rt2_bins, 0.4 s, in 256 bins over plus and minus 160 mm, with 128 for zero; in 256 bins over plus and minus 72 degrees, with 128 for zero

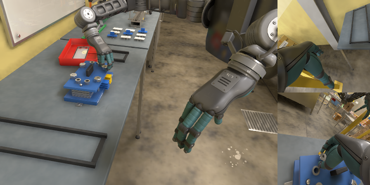R 447 -367 88, -1 1 -100, -24 97 1, 29, tips 15 24 124, 24 69 125, 7 68 125, -10 40 66. L 496 235 229, 0 0 -100, -100 0 0, 96, tips 15 12 123, 21 -106 124, 4 -106 125, -12 -107 122. Base. Camera 792 433 533, -46 -69 -56, -85 53 5

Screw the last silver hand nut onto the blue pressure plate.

0 128 128 128 129 128 137 186 128 127 128 128 125 128 128 128 128 128 128 128 128 128 128 128 128 128 0 128 128 128 128 128 128 128 128 128 128 128 128 128 128 128
